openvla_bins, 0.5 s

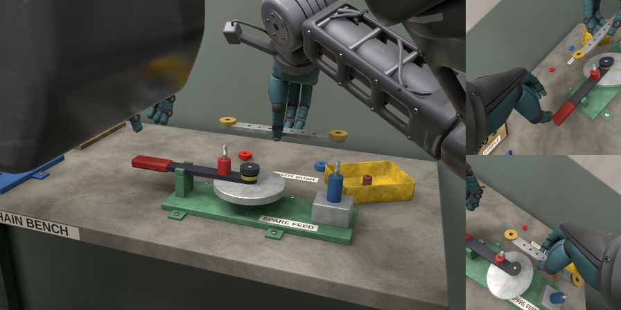R 73 -41 758, -9 90 43, 24 -40 88, 16, tips 16 32 124, 21 63 125, 4 62 125, -12 60 121. L -141 -59 823, -2 93 37, -60 28 -75, 39, tips 15 -20 124, 21 -74 125, 4 -74 125, -13 -75 121. Base. Camera 383, 1 -93 -38

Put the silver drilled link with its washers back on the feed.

126 144 116 129 129 129 3 127 128 128 128 128 128 128 128 128 128 128 128 128 128 128 128 128 128 105 128 128 128 128 128 128 128 128 128 128 128 128 128 128 128
